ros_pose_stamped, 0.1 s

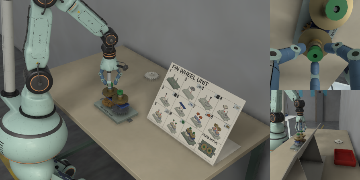R 294 -93 988, -1 1 -100, -99 15 1, 39, tips 0 -27 147, 24 13 146, -24 13 147. Base. Camera -530 -1317 1883, 53 66 -54, 78 -62 1
pose: {position: {x: 0.2943, y: -0.0931, z: 0.9883}, orientation: {x: 0.652, y: -0.759, z: -0.004, w: 0.000}}
gripper: {position: 0.0386}
thumb: {thumb_x: 0.0000, thumb_y: -0.0274, thumb_z: 0.1466}
index: {index_x: 0.0238, index_y: 0.0135, index_z: 0.1463}
middle: {middle_x: -0.0235, middle_y: 0.0134, middle_z: 0.1467}
base: {forward: 0.0000, left: 0.0000, turn_left: 0.000}

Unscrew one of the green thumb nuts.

pose: {position: {x: 0.2941, y: -0.0929, z: 0.9884}, orientation: {x: 0.654, y: -0.757, z: -0.004, w: 0.000}}
gripper: {position: 0.0285}
thumb: {thumb_x: 0.0000, thumb_y: -0.0226, thumb_z: 0.1466}
index: {index_x: 0.0199, index_y: 0.0115, index_z: 0.1463}
middle: {middle_x: -0.0186, middle_y: 0.0114, middle_z: 0.1467}
base: {forward: 0.0000, left: 0.0002, turn_left: 0.000}
